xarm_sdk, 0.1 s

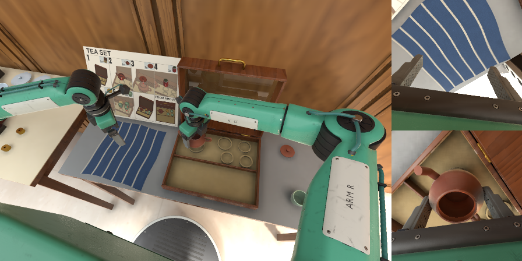R 524 20 879, -1 0 -100, 91 -41 -1, 85. L 420 282 963, -1 -1 -100, -67 -74 1, 110. Base. Camera 193 -109 1507, 49 19 -85, 32 -95 -2
right.set_servo_cartesian([523.6, 20.0, 878.8, -179.3, 0.3, 65.5])
right.set_gripper_position(656)
left.set_servo_cartesian([420.1, 282.4, 963.4, 179.3, -0.1, -42.1])
left.set_gripper_position(850)
base.move(0.0, 0.0, 0.0)

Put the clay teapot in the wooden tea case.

right.set_servo_cartesian([521.6, 16.2, 858.1, -179.3, 0.4, 66.0])
right.set_gripper_position(618)
left.set_servo_cartesian([420.1, 282.5, 963.4, 179.3, -0.1, -42.1])
base.move(0.1, 0.1, 0.0)
